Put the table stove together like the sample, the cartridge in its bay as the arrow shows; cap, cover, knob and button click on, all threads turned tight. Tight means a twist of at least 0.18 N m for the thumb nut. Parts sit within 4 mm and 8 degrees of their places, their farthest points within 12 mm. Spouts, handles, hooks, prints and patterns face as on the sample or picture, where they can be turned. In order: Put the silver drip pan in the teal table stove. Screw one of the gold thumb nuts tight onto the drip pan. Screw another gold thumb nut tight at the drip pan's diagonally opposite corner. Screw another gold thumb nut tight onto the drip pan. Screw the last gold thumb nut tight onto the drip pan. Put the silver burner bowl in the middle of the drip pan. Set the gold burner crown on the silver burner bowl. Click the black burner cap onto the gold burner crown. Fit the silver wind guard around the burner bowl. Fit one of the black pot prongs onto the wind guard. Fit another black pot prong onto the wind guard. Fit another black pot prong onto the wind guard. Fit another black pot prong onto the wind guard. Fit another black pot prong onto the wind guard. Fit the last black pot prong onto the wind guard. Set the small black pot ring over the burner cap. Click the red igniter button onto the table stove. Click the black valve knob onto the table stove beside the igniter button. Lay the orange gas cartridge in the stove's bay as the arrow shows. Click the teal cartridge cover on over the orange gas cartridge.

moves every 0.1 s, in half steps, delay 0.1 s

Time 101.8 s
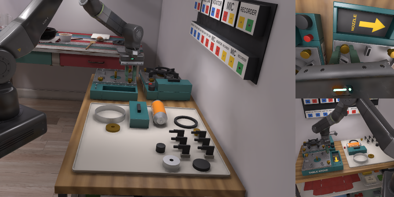C522 R489609579500600500400500494024e430494534

R498500498498610500500
R498500498500568500500
R498500498500526500500
hold
hold
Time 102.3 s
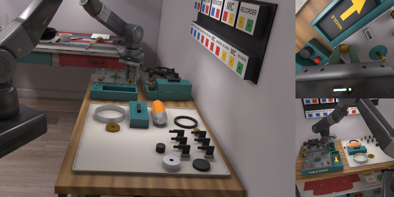C522 R489609579500600500411500546024e430494534

R498500498500498500510
R498500498500498500509
hold
hold
R498498500500492500500
R498498500500450500500
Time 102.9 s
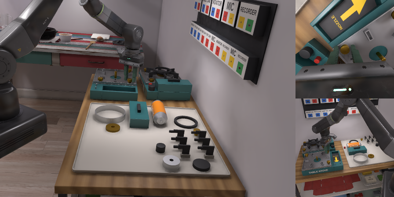C522 R489609579500600500411500545033e430494534

R500496500500406500500
R500496500500384500500
R498498500500380500500
R498498500500380500500
R498498500500380500500
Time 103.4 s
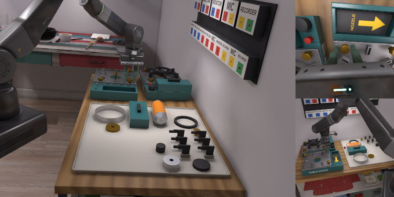C522 R489609579500600500410500457033e430494534

R498498498500380500500
R498498498500378500500
R498498500500378500500
R498498500500380500500
R498498500500380500500
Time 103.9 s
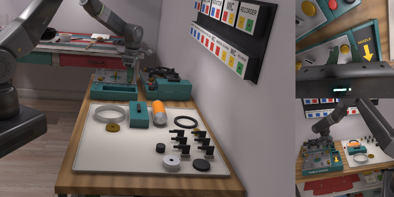C522 R489609579500600500500500400033e430494534

R498498498500380500500
R498498498500380500500
R498498498500380500500
R498498500500380500500
R498498500500380500500
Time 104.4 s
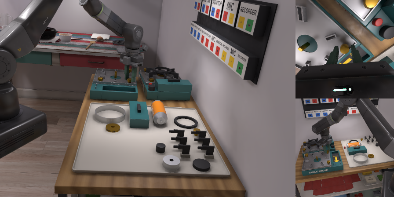C522 R489609579500600500590500456033e430494534

R498498500500378500500
R498498498500378500500
R500498498500380500500
R500498498500380500500
R498500500500380500500
